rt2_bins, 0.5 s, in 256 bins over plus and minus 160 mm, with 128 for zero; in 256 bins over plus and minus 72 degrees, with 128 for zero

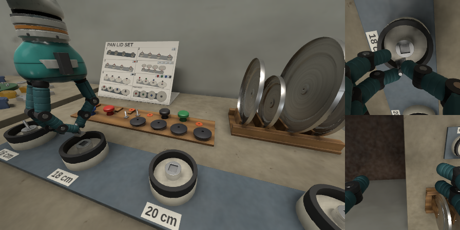R 307 -422 339, 0 1 -100, -1 100 1, 80, tips 0 -49 145, 12 48 147, -12 48 147. L 337 287 95, -8 0 -100, 97 -22 -8, 5, tips 0 7 142, 12 -21 147, -12 -9 143. Base. Head 18 29. Camera 194 28 235, 83 27 -48, 31 -95 0

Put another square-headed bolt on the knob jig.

0 128 128 128 128 128 128 93 128 128 128 128 128 128 128 128 128 129 132 119 130 126 122 249 128 128 128 128 128 128 128 128 128 128 128 128 128 128
